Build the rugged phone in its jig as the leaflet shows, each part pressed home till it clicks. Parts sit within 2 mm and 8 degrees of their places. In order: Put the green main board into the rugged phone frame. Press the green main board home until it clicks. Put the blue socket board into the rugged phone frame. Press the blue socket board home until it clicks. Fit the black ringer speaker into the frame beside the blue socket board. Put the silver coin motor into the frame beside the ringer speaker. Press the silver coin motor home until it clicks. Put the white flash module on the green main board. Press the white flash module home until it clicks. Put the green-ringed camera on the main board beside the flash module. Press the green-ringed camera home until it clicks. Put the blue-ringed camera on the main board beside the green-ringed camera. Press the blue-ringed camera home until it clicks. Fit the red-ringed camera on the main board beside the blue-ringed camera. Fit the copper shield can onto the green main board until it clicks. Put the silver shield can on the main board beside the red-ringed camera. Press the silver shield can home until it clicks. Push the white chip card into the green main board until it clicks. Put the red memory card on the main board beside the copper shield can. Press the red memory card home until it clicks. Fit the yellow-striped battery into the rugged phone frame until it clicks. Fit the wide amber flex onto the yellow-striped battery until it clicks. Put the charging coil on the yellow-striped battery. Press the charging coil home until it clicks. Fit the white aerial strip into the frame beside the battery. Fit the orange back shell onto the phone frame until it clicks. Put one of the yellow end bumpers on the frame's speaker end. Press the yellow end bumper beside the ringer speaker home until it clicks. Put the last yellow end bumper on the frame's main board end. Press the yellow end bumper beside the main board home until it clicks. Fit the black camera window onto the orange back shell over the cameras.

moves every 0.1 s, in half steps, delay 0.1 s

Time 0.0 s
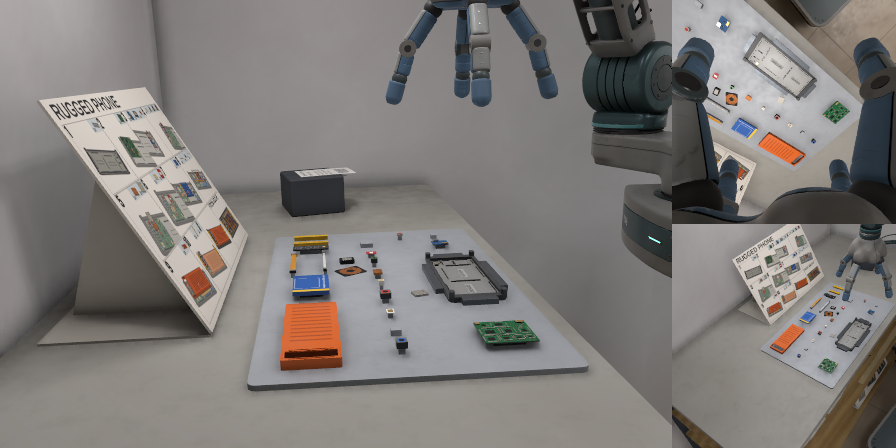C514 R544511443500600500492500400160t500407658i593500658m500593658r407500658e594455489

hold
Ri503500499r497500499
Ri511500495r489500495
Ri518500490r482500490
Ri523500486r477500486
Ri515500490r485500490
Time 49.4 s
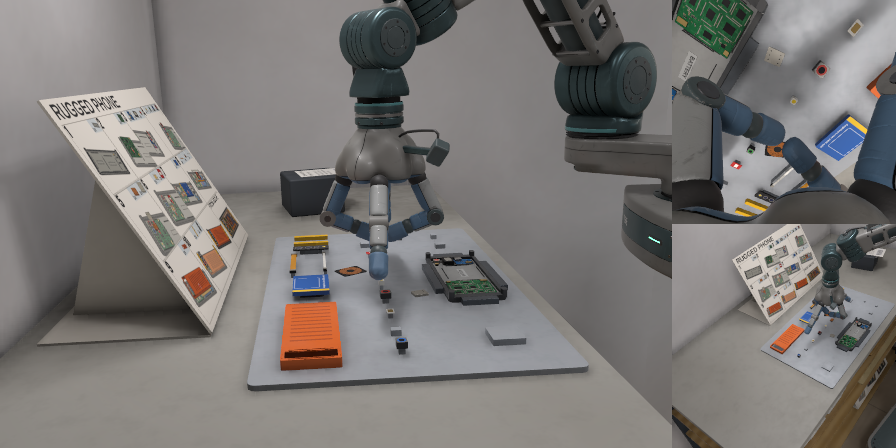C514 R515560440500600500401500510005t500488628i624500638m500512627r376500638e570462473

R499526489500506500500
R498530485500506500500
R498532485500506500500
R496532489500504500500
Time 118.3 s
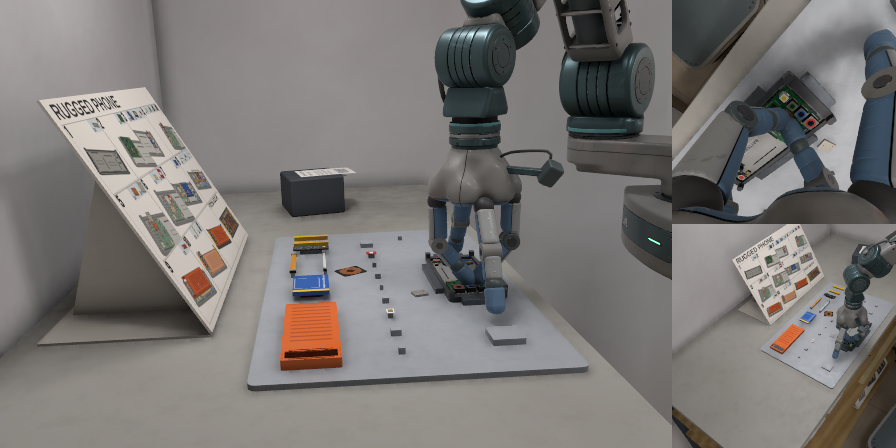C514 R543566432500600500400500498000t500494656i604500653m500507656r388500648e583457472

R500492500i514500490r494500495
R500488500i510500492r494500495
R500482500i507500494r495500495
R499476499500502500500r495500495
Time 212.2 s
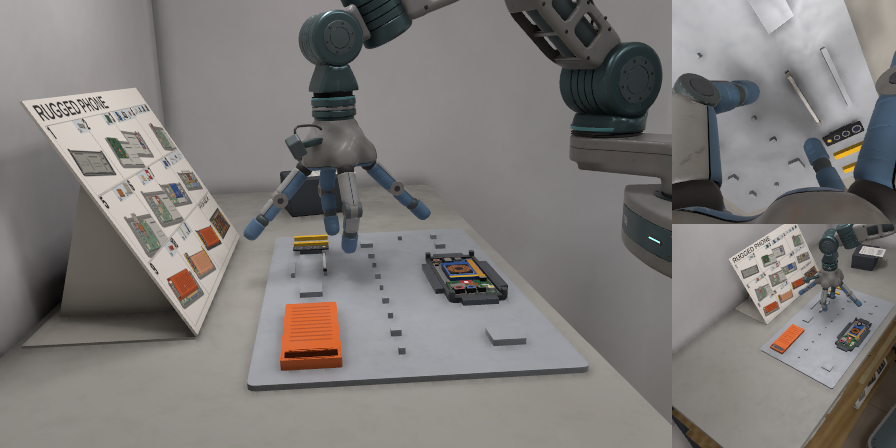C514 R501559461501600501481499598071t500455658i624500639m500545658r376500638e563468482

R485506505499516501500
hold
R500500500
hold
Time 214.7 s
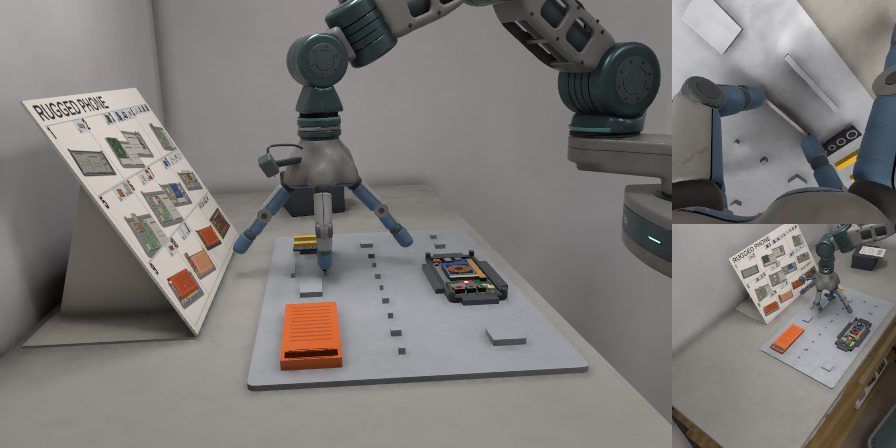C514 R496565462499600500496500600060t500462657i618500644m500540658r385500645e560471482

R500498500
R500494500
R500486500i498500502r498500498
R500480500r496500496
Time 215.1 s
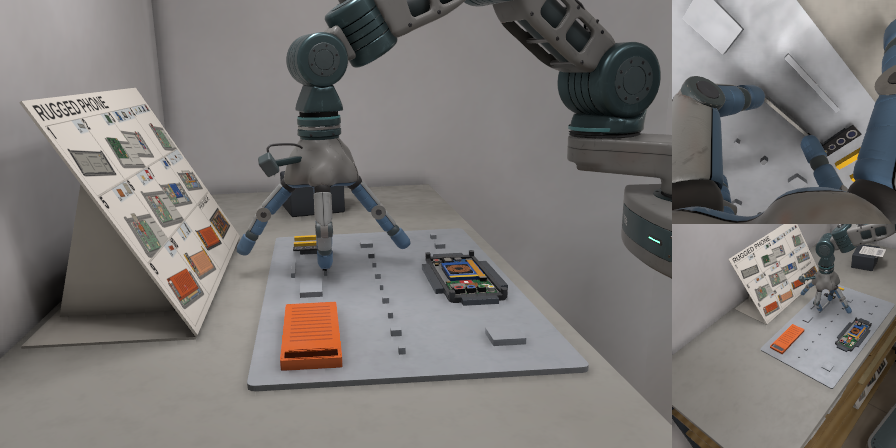C514 R496565462499600500496500600060t500461657i613500647m500540658r387500648e560471482

R508478497
R522480490
R548482481i502500499
R576484471
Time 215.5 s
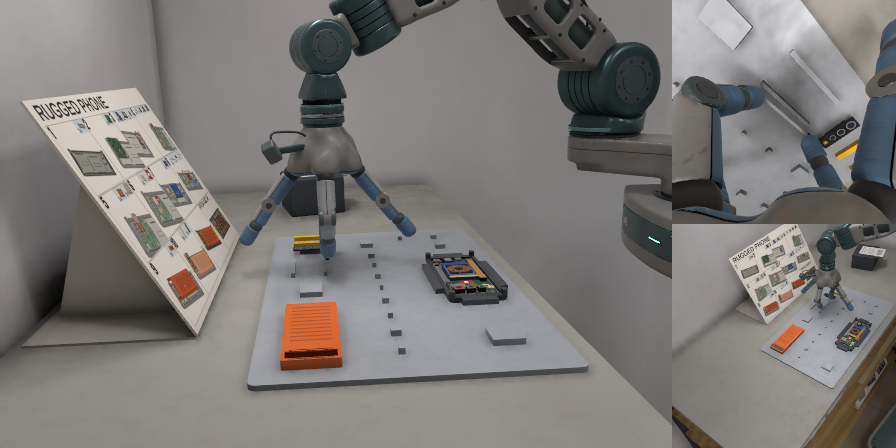C514 R498561461499600500496500600060t500461657i612500648m500540658r384500645e562468482

R594488463i503500498
R601494461i504500497e570470503
R601500461
R601506461
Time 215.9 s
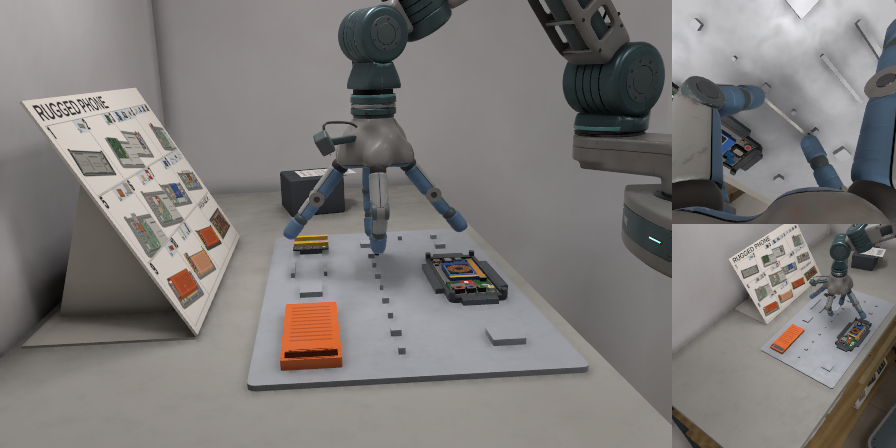C514 R517558454498600501496499600060t500461657i615500646m500540658r383500645e576461482

R586512466
R560514478499502499500
R532512488
R512506495500500497500
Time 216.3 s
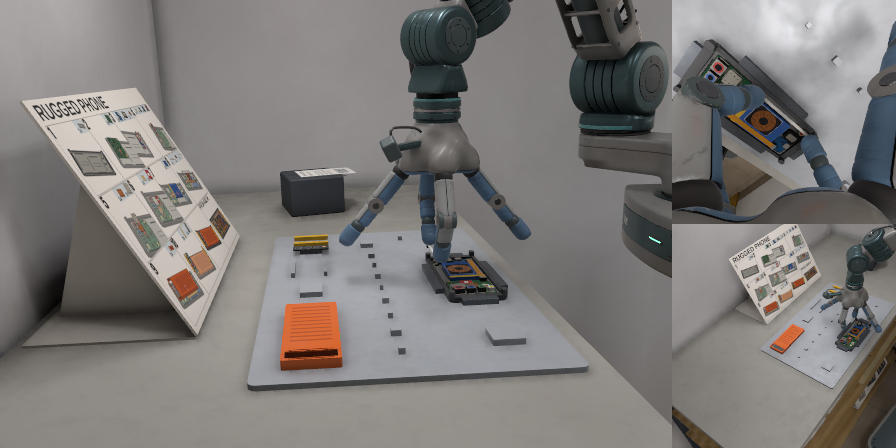C514 R535560447498600500497500600060t500461657i617500644m500540658r383500645e586457482

hold
hold
hold
R499512499
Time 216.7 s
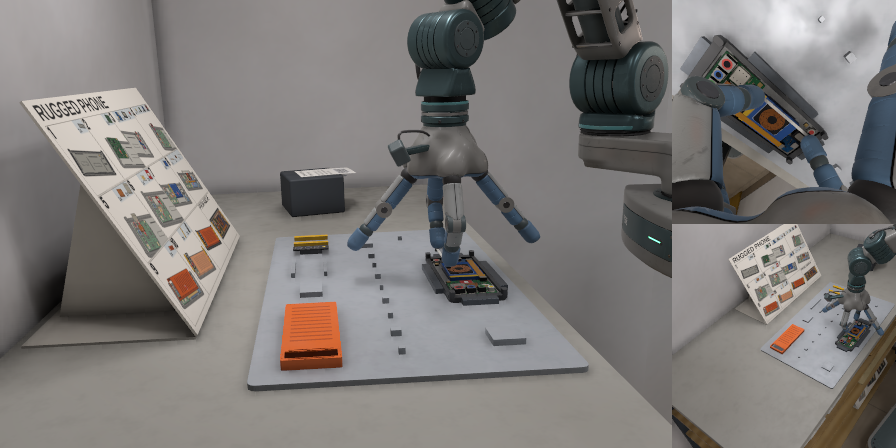C514 R536561447499600500497500600060t500461657i617500644m500540658r383500645e586457482

R499524499
R500522500499502499500
R500514500r499500499
R500510500500500500500
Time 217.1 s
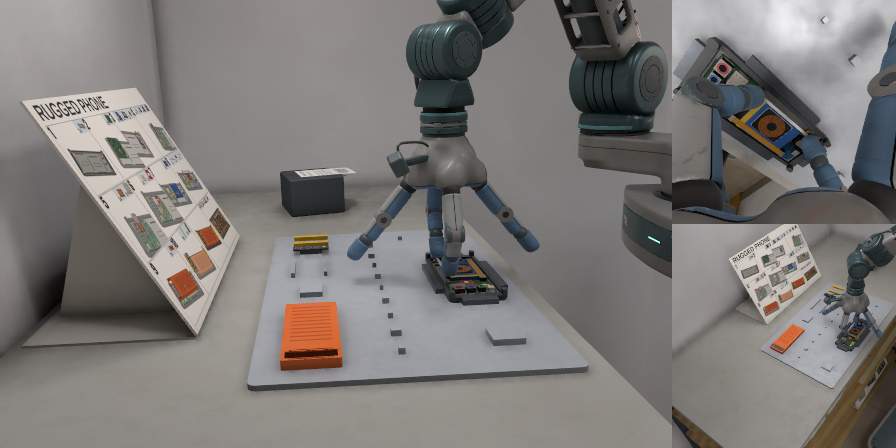C514 R536565446500600500497500600060t500461657i617500644m500540658r383500645e584458481

R500510500
R500512500
R500514500
R500518500
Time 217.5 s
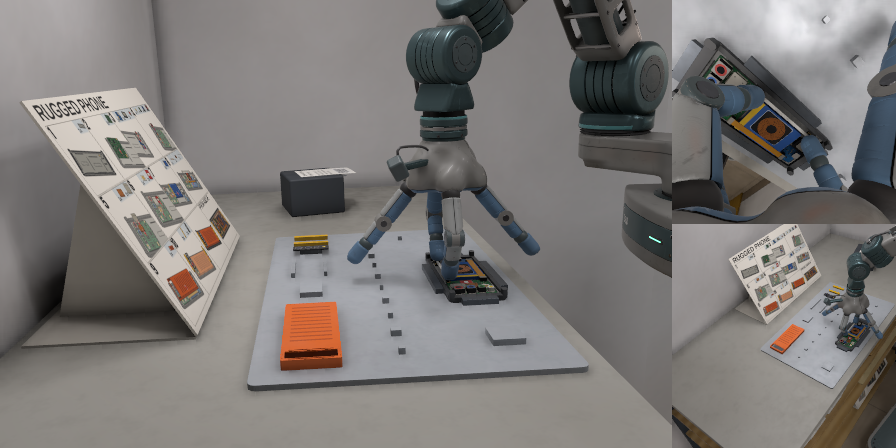C514 R536566447500600500497500600060t500461657i617500644m500540657r383500644e584458480

R500520500m500495499
hold
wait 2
R500506503t500501500m500496500
R500496503t500497500i503500497m500500501r497500497
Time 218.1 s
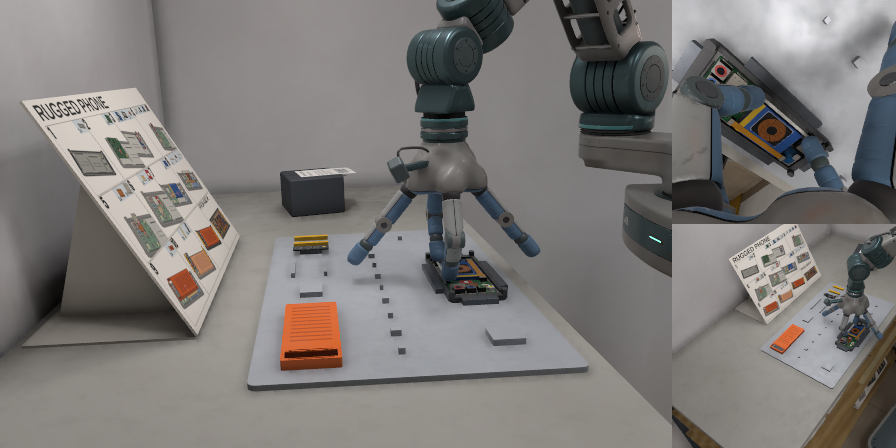C514 R536566446500600500497500600060t500462657i617500644m500540657r383500644e584458480

R500482500t500494501i505500495m500505501r495500495
R499470499500498500500t500493500i505500495m500507500r495500495
R489472488500490500500i505500496m500506500r496500496
R476478476500476500500t500497500
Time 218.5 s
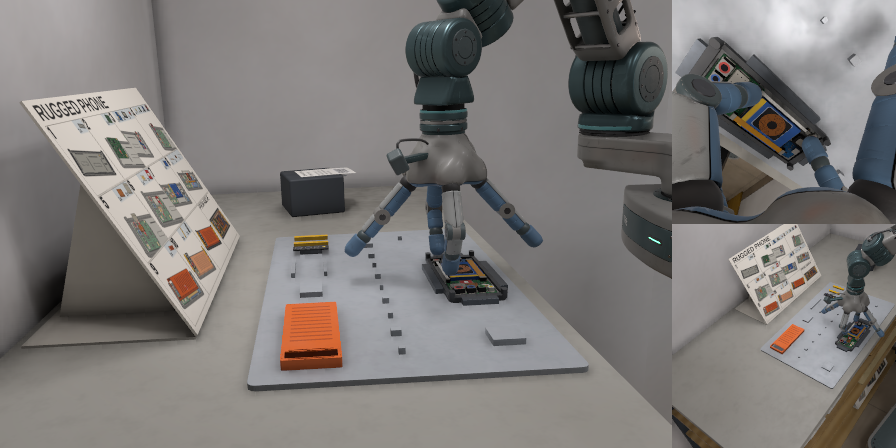C514 R536563446500600500497500600068t500456657i621500641m500543658r379500641e585457481

R456482456500456500500
R441482440500438500500r499500499
R432484429500428500500
R430488425500426500500e444534445
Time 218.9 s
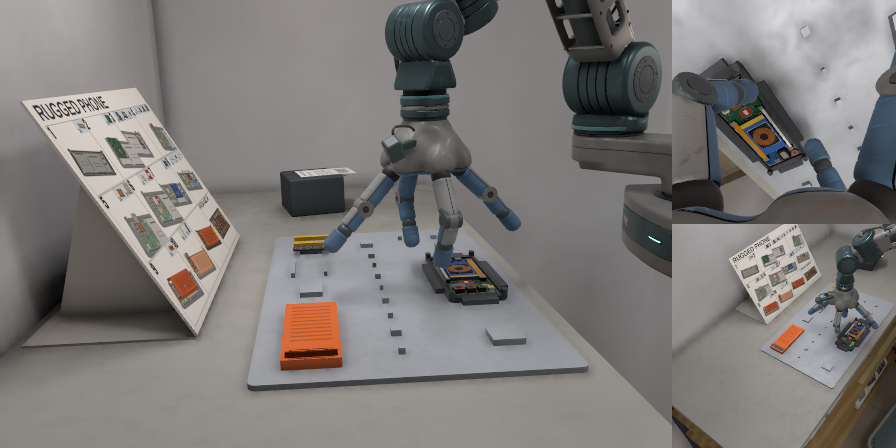C514 R528558438500600500467500594074t500453657i624500638m500546657r376500638e579459476

R430492425499426501500e443540444
R429494426499426501500e443544444
R429498426499424501500
R429504426500424503500
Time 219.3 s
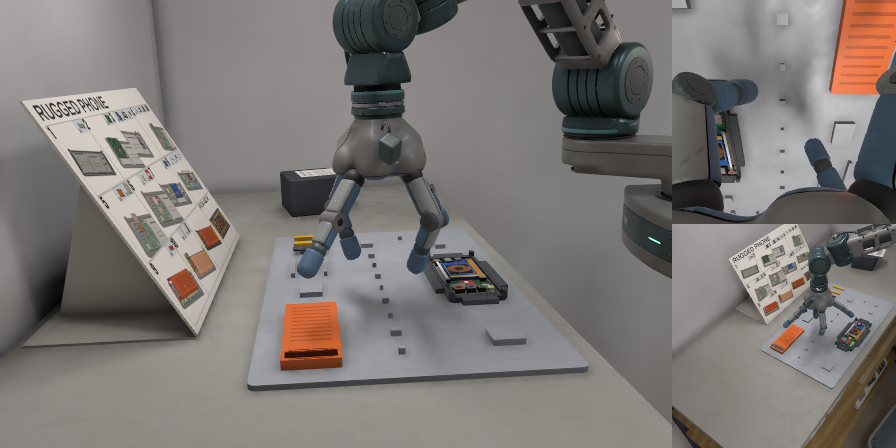C514 R514556424501600500426501568074t500453657i624500638m500546657r376500638e566467464

R430508428500426503500
R435510432499432501500
R450512448499448501500
R468514467500466503500
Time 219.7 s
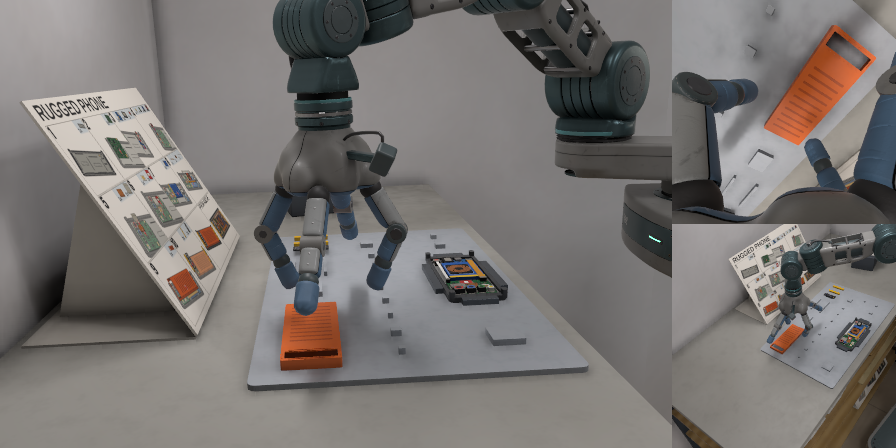C514 R498557407501600500401501513074t500453657i624500638m500546657r376500638e553478450

R486508485500484503500
hold
hold
hold
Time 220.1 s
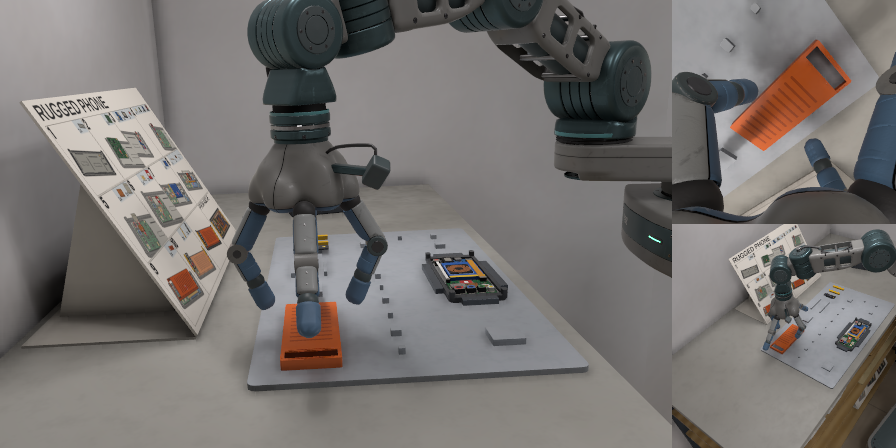C514 R493559402500600500400500497074t500453657i624500638m500546657r376500638e550482445

R500504500t500512500m500488500
R499510499
R499514499t500512500m500488500
R500514497t500503499m500495499r501500501
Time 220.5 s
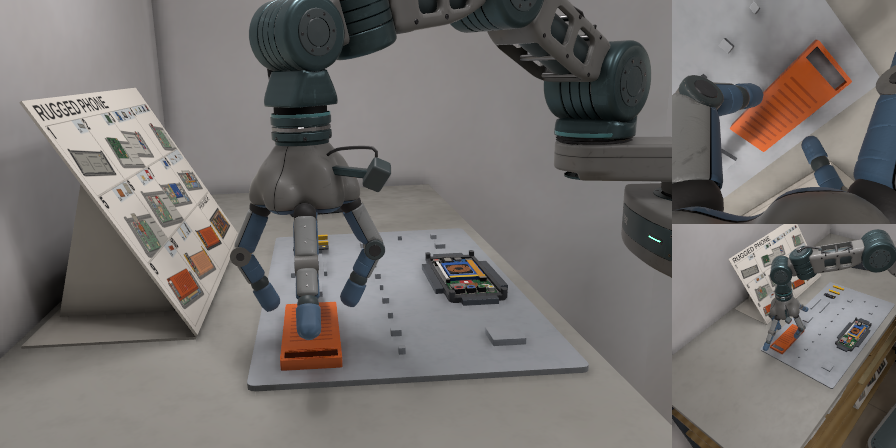C514 R493560402500600500400500497058t500462657i624500638m500539658r376500638e550482445

R501512499t500502500m500497500r500500501
R501512501t500503499m500495498r501500501
R501514501t500501500m500499500r499500500
R500514500t500502499m500496499r501500501
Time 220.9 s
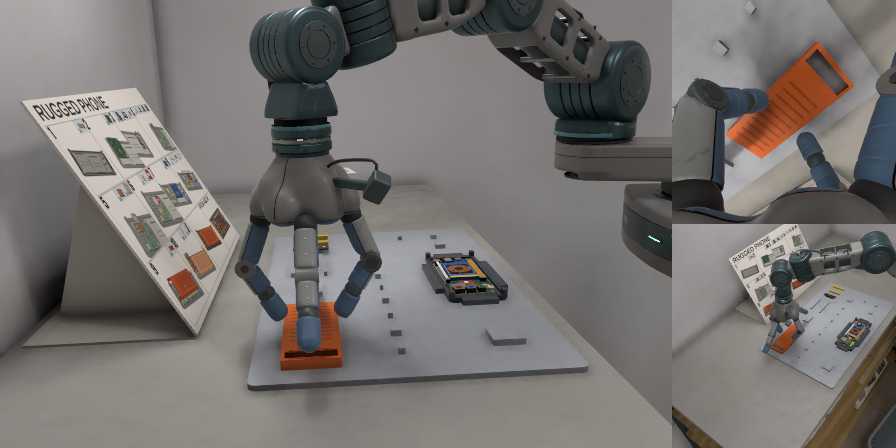C514 R493563402500600500400500497047t500467657i624500638m500532657r376500638e550483444

R500510500t500499501m500501501r499500499
R500506500t500502500i499500501m500497499r501500501
Rt500499501i500500499m500502501r499500499
hold
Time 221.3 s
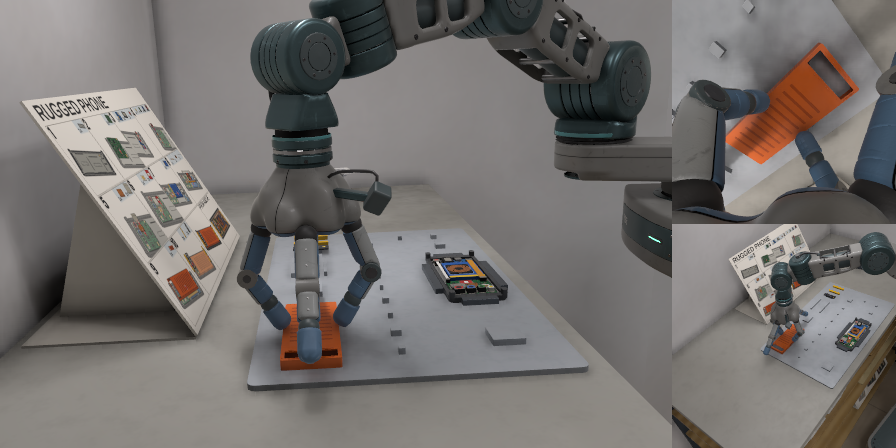C514 R493565402500600500400500497044t500468657i624500638m500531657r376500638e550484444

Ri501500499
hold
Rt500505500m500496500
Rt500503499i498500502m500495499r501500501
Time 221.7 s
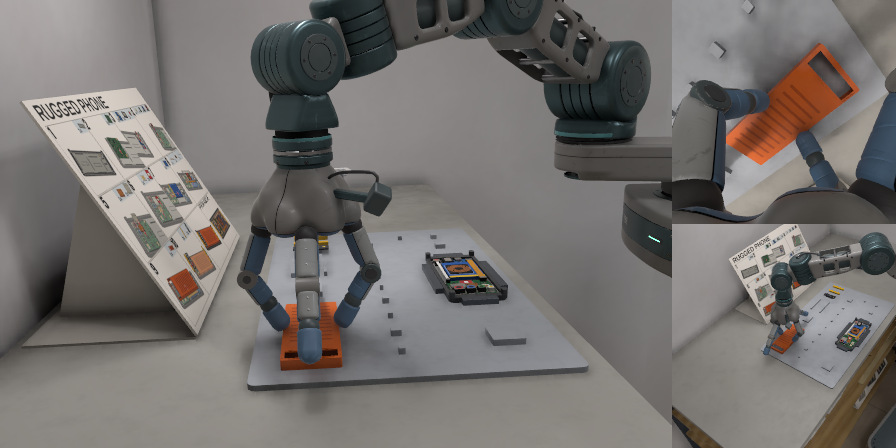C514 R493565402500600500400500497046t500467658i624500637m500532657r376500638e550484444

Rt500504500i500500501m500496500
Rt500503499i499500501m500496499
Rt500506498i495500504m500492497r503500503
Ri493500506r507500506
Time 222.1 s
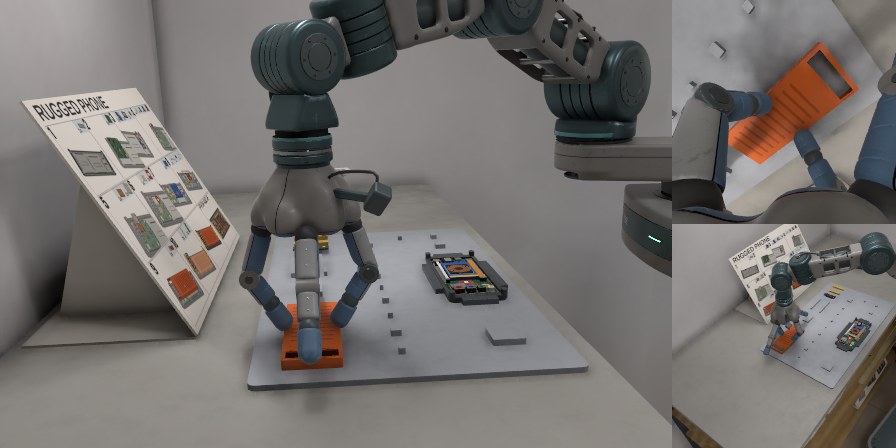C514 R493565402500600500400500497039t500471657i624500639m500529657r376500639e550484444

Rt500505498i493500506m500492497r507500506
Rt500497502i504500496m500505502r497500497
Rm500506503
hold
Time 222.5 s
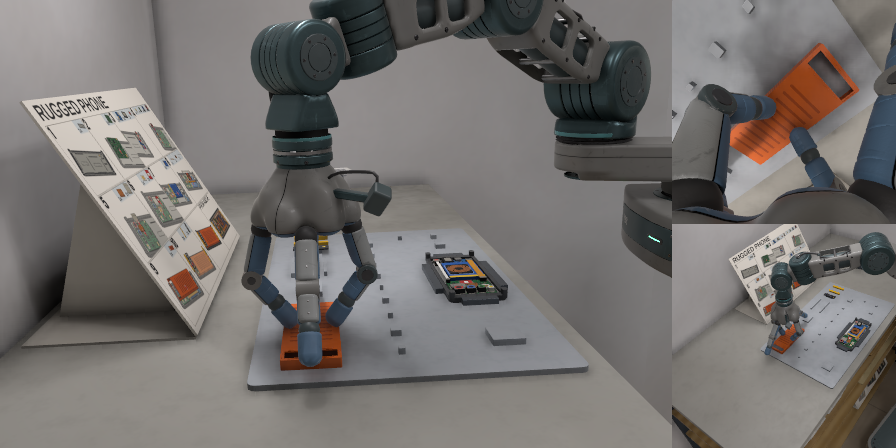C514 R493565402500600500400500497030t500475656i620500642m500524656r380500642e550484444

hold
R500500500
Rt500498500
Rm500501500
R500502500
hold
Rt500500501
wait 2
R500504500
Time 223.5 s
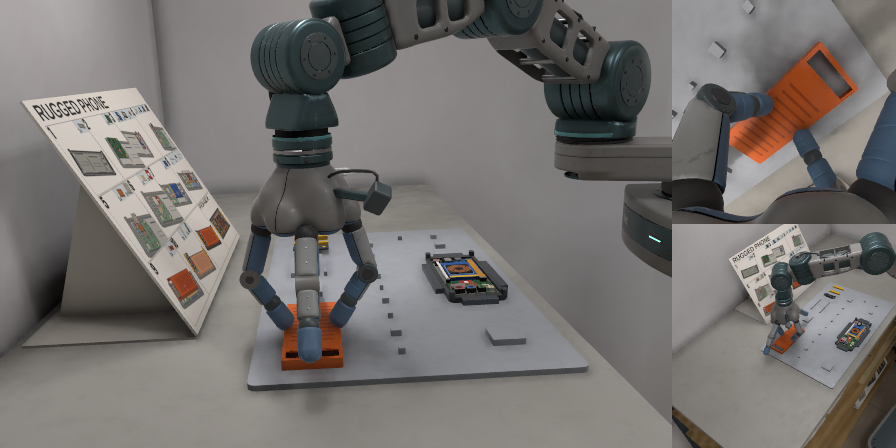C514 R493565402500600500400500497036t500473658i624500638m500528657r376500638e550484444

hold
hold
Rt500499500
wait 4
R500496500
R500488500
R500476500
R503468503
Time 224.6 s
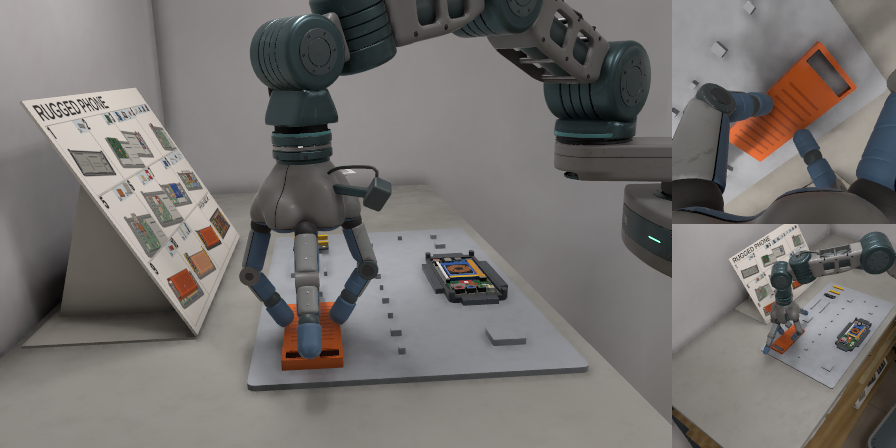C514 R494564402500600500400500497037t500472658i624500638m500528657r376500638e550483444

R515470513
R531476528
R557480550
R581482569
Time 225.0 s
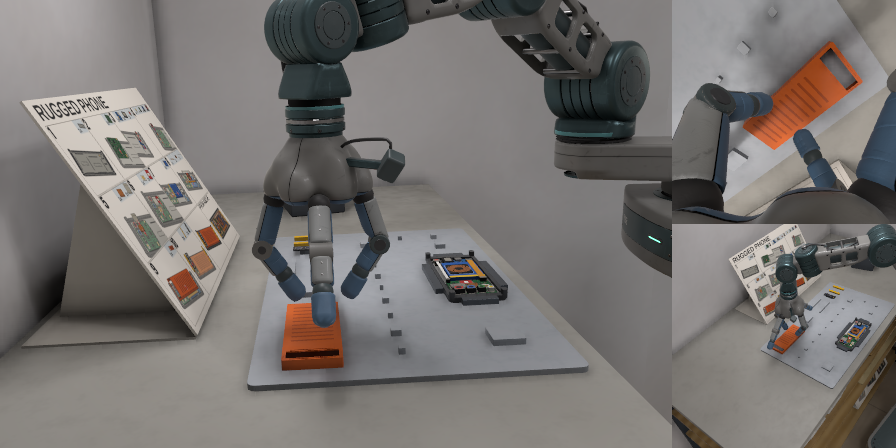C514 R498558406499600500400499497037t500472658i624500638m500528657r376500638e553478448

R596486582
R599492585
R599498585
R599502585
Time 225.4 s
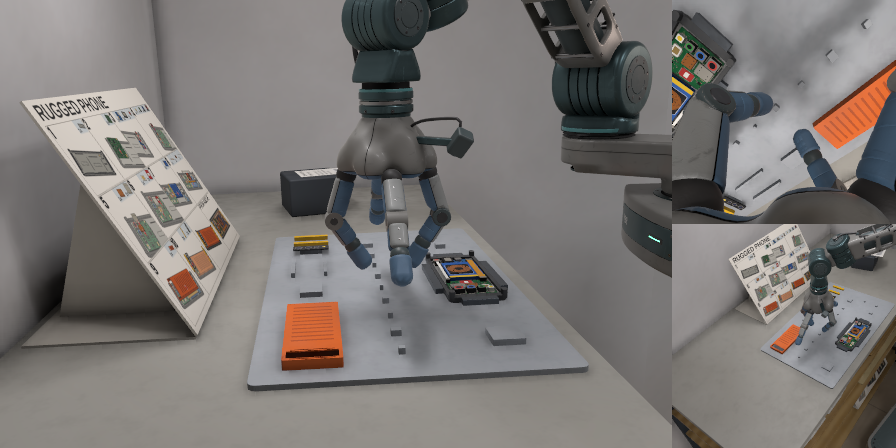C514 R518556423499600500400499497037t500472658i624500638m500528657r376500638e569465464

R597506583
R591512578e570472559
R569516558e555488543
R545516537e528492522
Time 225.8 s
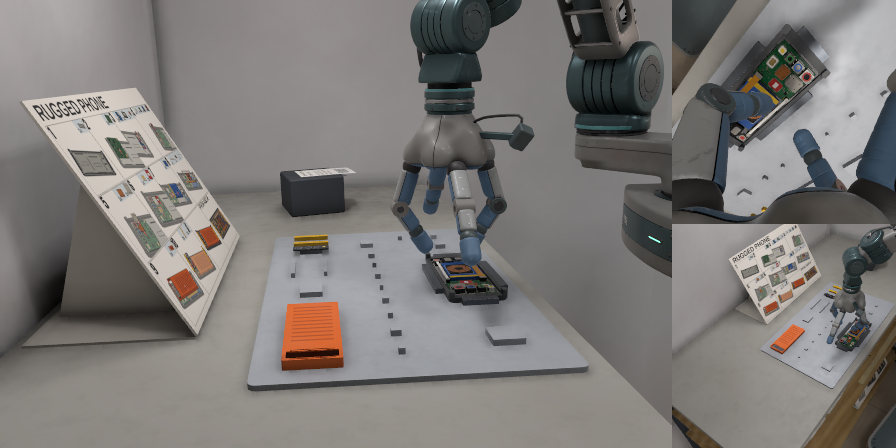C514 R538557440499600500400499497037t500472658i624500638m500528657r376500638e585457478

R522510517e510492509
Re501500501
hold
hold
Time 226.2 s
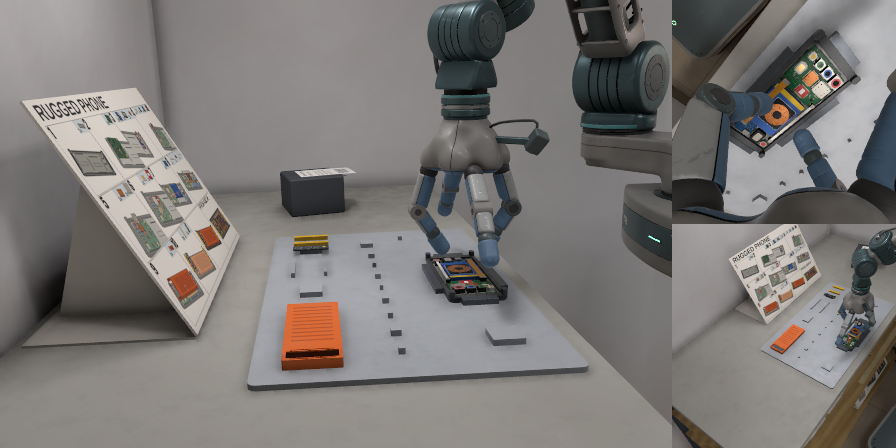C514 R542559443500600500400500497037t500472658i624500638m500528657r376500638e590455482

R484494488
R466486472
R439482448
R418484430
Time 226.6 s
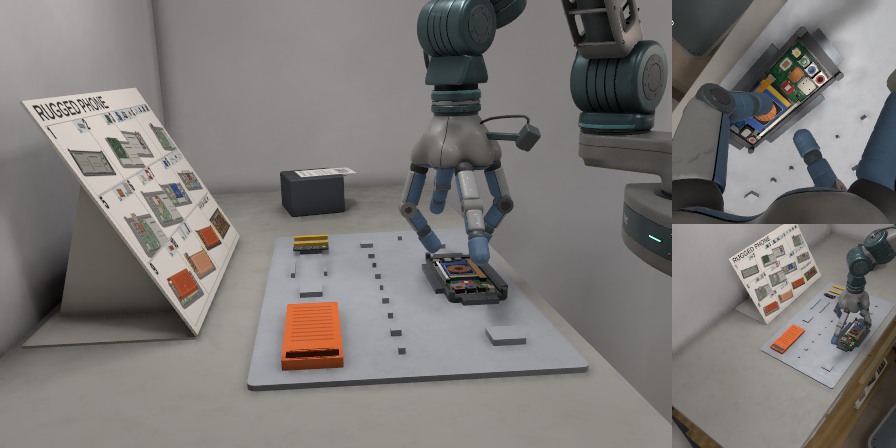C514 R537557439500600500400500497037t500472658i624500638m500528657r376500638e587456480

R406490419
R401494415
R401500415
R401506415
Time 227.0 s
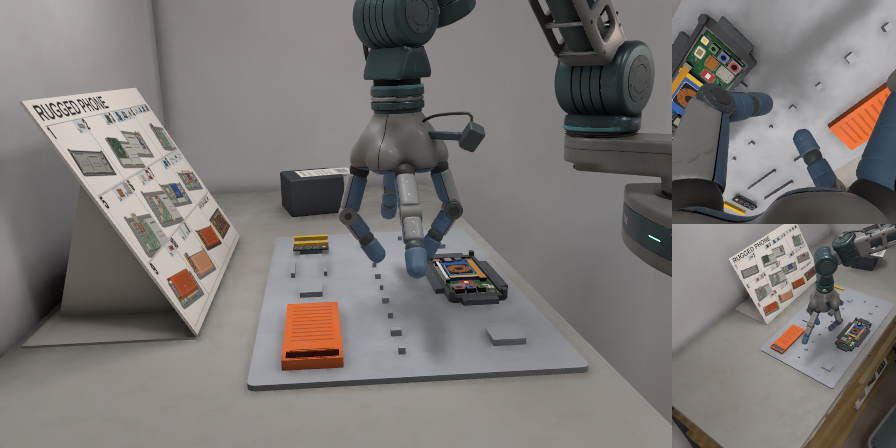C514 R517555422501600500400501497037t500472658i624500638m500528657r376500638e571464467

R404510418
R412514422
R433518440
R457518462
